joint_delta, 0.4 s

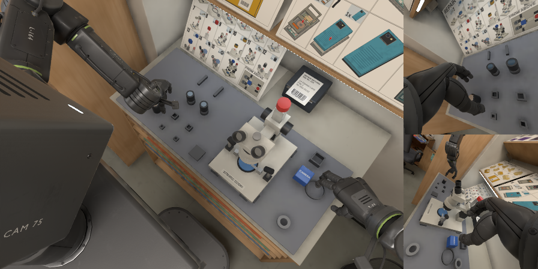R joints 113 83 -133 121 129 -33 -62, 406 -232 269, 9 24 -97, 36 90 26, 45, tips 12 11 104, 20 68 105, 5 68 105, -8 34 55, -18 33 50. L joints 93 59 -142 131 22 -77 135, 383 290 131, 0 -1 -100, -80 -60 0, 63, tips 13 -2 104, 20 -77 105, 5 -77 105, -8 -34 55, -18 -33 50. Torso joints 847. Base. Camera 144 -141 883, 28 32 -91, 68 -73 -5

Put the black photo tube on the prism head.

R499497497498503503495499t500499500m500500500r500500499l501500499 L330582610398435551489499t500500500i500500500m500500500r500500500l500500500 T502
